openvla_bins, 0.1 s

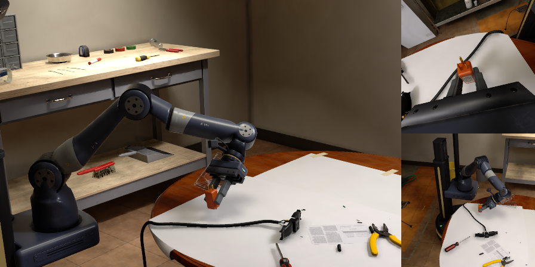R 36 188 1814, -42 81 -41, -75 -6 65, 27. Camera 1503, -4 -96 -28

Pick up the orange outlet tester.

127 133 128 128 122 132 2
